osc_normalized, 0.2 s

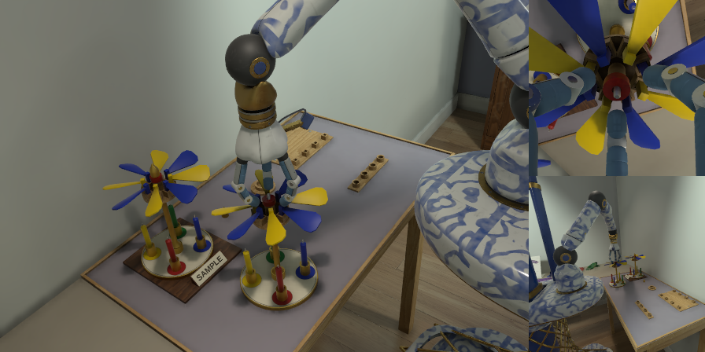R 371 338 227, 0 -1 -100, -71 70 0, 42, tips 0 -28 147, 27 17 148, -23 13 147. Base. Camera -152 776 761, 62 -52 -59, -69 -71 -10

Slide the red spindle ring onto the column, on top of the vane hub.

[0.029, -0.020, 0.110, 0.000, 0.000, 0.000, 0.49, 0.000, -0.002, 0.001, -0.041, -0.027, -0.008, 0.021, -0.014, -0.001, 0.000, 0.000, 0.000]
